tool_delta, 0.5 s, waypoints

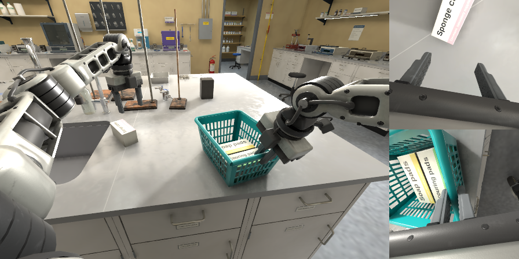R 182 290 345, -14 93 35, 34 38 -86, 14. L -242 245 587, 2 100 0, 57 -1 82, 75. Camera 1332, 0 51 86, 100 0 0

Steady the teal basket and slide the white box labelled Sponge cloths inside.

R500500500500500500498 L546478559502501524501
